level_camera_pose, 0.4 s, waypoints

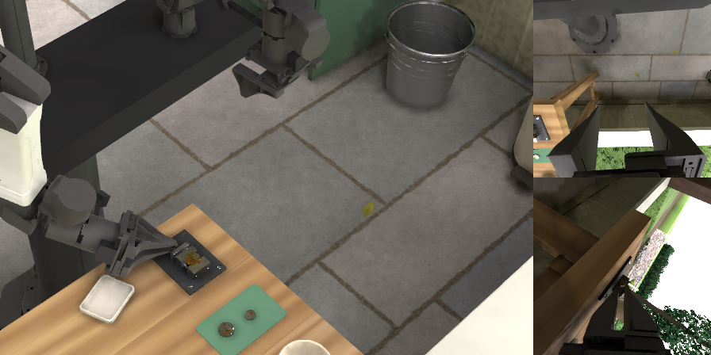R -102 1176 894, 93 34 -10, 35 -87 35, 9. L 40 1073 1187, 3 100 0, 66 -1 75, 75. Camera 1195, 4 75 66, 100 -5 0
R475794473593534490535413535009 L510768547503600500566499575075

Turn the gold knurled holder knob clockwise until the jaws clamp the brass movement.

R475794473594534490535413535024 L510768547503600499566499576075
